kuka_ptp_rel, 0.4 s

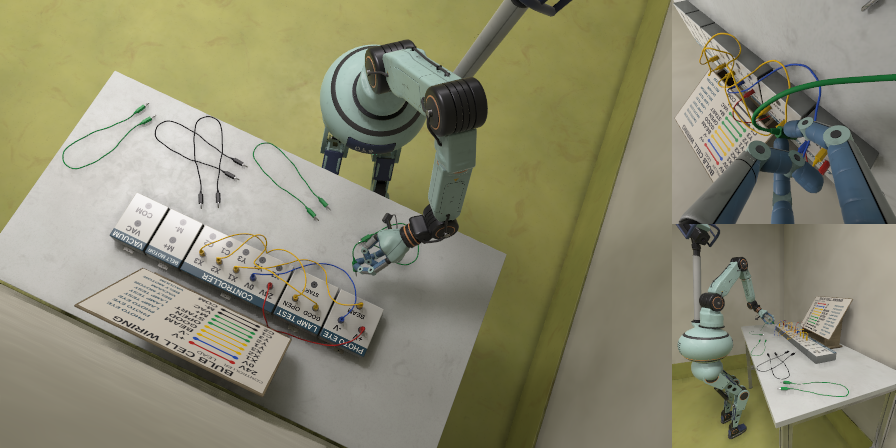R joints -22 32 123 -85 57 37, 449 -24 115, 39 -71 -58, 60 67 -42, 18, tips 0 28 99, 11 2 142, -10 2 142. Torso joints 269. Base. Camera 809 -206 1531, -31 8 -95, -9 99 11

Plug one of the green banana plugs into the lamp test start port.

PTP_REL {A1 0.93, A2 -0.04, A3 1.32, A4 -5.07, A5 0.74, A6 -13.55}
GRIP(2.7)
